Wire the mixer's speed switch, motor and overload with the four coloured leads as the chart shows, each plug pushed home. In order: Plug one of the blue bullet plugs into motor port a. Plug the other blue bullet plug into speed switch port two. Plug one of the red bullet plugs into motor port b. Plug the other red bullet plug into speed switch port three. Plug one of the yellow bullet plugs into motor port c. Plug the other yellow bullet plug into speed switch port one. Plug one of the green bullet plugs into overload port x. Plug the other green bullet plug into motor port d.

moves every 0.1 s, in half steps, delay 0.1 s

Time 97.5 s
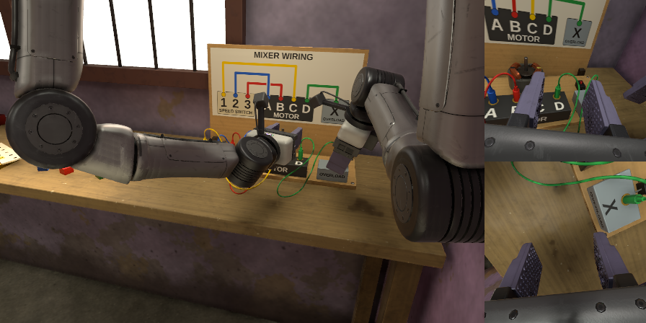C526 R551583419481594530547482586061e552547324 L524571432551500586586500449045e434541354

hold
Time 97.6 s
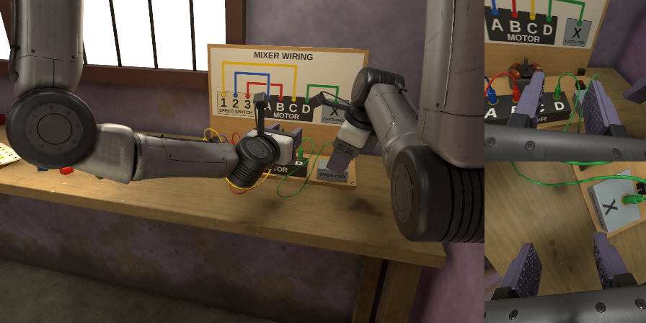C526 R551583419481594530547482586061e552547324 L524571432551500586586500449045e434541354

done
